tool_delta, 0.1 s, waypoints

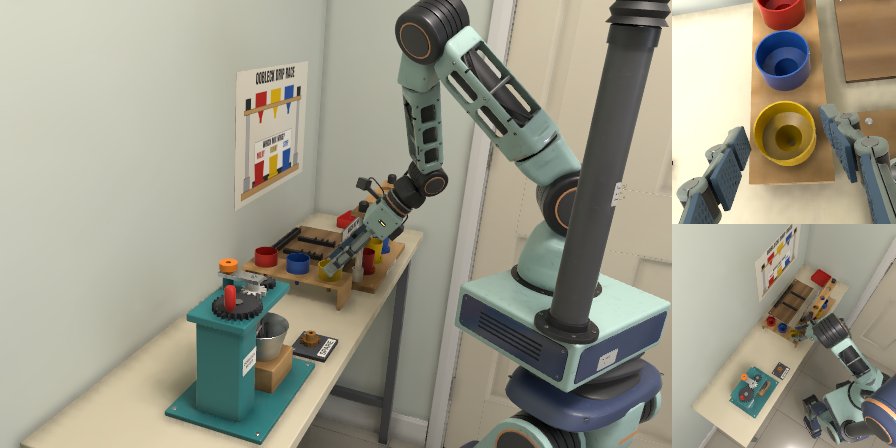R 37 529 1217, -63 77 10, 16 0 99, 66. Camera 621, 2 34 94, 100 -7 0

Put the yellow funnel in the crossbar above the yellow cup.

R498500506499502500500
